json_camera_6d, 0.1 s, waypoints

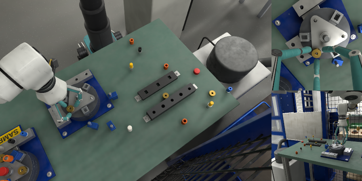R -233 62 689, 1 40 92, 89 42 -19, 31, tips 0 -22 199, 19 11 199, -19 11 199. Base. Camera 742, -1 -41 -91
{"arm": {"position": [-0.233, 0.062, 0.689], "rotation": [0.465, -0.813, 0.351, 0.885, 0.423, -0.194], "gripper": 0.031, "thumb": [0.000, -0.022, 0.199], "index": [0.019, 0.011, 0.199], "middle": [-0.019, 0.011, 0.199]}, "base": [0.000, 0.000, 0.000]}

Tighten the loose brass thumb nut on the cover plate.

{"arm": {"position": [-0.233, 0.059, 0.684], "rotation": [0.147, -0.906, 0.396, 0.989, 0.133, -0.064], "gripper": 0.031, "thumb": [0.000, -0.022, 0.199], "index": [0.019, 0.011, 0.199], "middle": [-0.019, 0.011, 0.199]}, "base": [0.000, 0.000, 0.000]}
